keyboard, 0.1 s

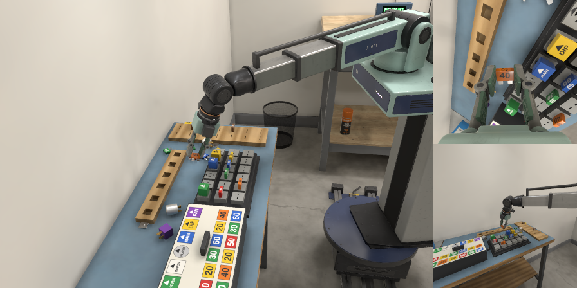R -107 655 969, -37 93 1, 91 36 23, 28. Base. Camera 1588, -3 54 84, 100 6 0

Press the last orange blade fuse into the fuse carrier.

> d11 r5 w8 i5 q4 j4 x28
